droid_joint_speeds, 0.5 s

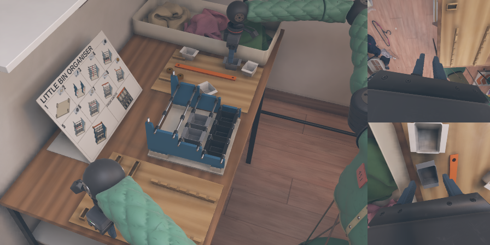R joints 79 108 -77 113 94 -91 22, 448 -766 76, 1 0 -100, 30 96 0, 68. L joints 119 32 -112 89 -66 86 13, 841 133 226, 0 0 -100, -62 -79 -1, 22. Torso joints 489. Camera 679 604 1105, -1 -69 -73, -100 2 0

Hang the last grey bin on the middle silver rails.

[-0.01, 0.00, -0.01, 0.00, -0.01, 0.02, 0.00, 0.38, 0.00, 0.00, 0.00, 0.00, 0.00, 0.00, 0.00, 0.80, 0.000]
